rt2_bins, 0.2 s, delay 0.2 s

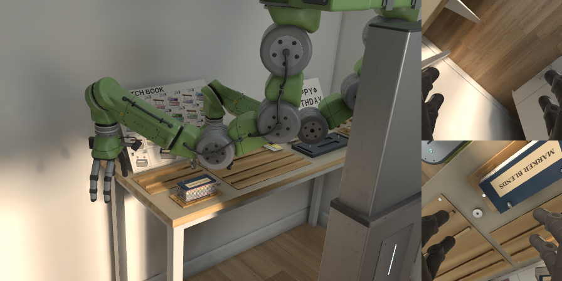R 431 128 92, 12 -7 -99, 54 84 0, 101, tips 19 -59 147, 18 58 147, -18 57 147, -18 -57 146. L 381 509 144, 0 0 -100, -72 69 0, 126, tips 18 72 147, 18 -72 147, -18 -71 147, -18 71 147. Base. Camera -585 902 711, 73 -56 -39, -59 -81 4

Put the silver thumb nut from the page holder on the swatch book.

0 132 115 126 123 123 100 99 128 132 128 128 124 126 128 122 123 128 134 122 128 128 128 128 128 128 0 128 128 128 128 128 128 128 128 128 128 128 128 128 128 128
